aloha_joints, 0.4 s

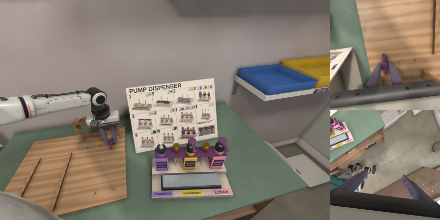R joints 17 115 10 113 -56 104 -154, 297 -412 387, 0 0 -100, 0 -100 0, 128. L joints 66 70 -84 84 84 -73 -126, 445 477 32, 0 0 -100, -64 77 0, 28. Torso joints 403. Base. Head 26 38. Camera 148 38 585, 71 34 -62, 44 -90 0
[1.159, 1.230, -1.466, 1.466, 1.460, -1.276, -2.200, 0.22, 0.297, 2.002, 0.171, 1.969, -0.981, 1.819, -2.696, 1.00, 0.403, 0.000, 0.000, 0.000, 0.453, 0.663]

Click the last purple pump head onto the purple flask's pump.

[1.173, 1.241, -1.457, 1.482, 1.463, -1.299, -2.197, 0.10, 0.299, 2.001, 0.170, 1.970, -0.982, 1.821, -2.696, 1.00, 0.404, 0.000, 0.000, 0.000, 0.452, 0.663]
